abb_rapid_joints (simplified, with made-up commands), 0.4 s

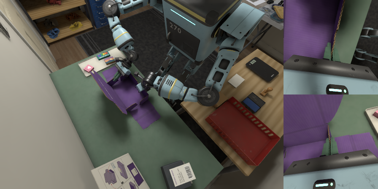R joints 100 30 -120 108 11 -73 115, 543 -148 65, 78 -6 -62, -7 -100 0, 3. L joints 80 26 -85 96 69 -65 -26, 438 16 35, -2 -36 -93, -100 8 -1, 3. Torso joints 443. Base. Camera 789 378 857, -34 -34 -87, -75 66 4
T_ROB_R: MoveAbsJ [99.6,30.0,-119.8,107.7,11.0,-73.0,114.7], v10, fine, tool0;
T_ROB_R: g_MoveTo 3.1;
T_ROB_L: MoveAbsJ [79.9,25.6,-84.5,96.3,68.5,-65.3,-26.0], v10, fine, tool0;
T_ROB_L: g_MoveTo 2.6;
Set_torso [442.9];
Set_base [0.0,0.0,0.0];

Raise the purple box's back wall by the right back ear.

T_ROB_R: MoveAbsJ [96.8,29.6,-120.5,107.7,9.1,-73.6,115.6], v80, fine, tool0;
T_ROB_R: g_MoveTo 4.6;
T_ROB_L: MoveAbsJ [79.7,25.1,-84.8,95.5,67.7,-65.3,-25.1], v20, fine, tool0;
T_ROB_L: g_MoveTo 0.1;
Set_torso [442.1];
Set_base [0.0,0.1,0.0];
